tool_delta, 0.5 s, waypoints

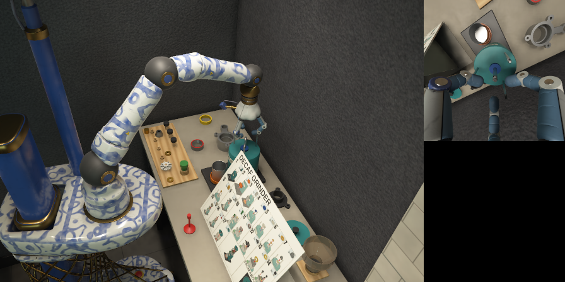R 146 924 1068, 0 100 -1, 63 1 77, 41, tips 0 -29 133, 25 14 133, -25 14 133. Base. Camera 1957, 1 67 74, 100 -2 0

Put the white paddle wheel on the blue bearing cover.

R566455491500500518514t500493505i506504505m494504505 B500500500
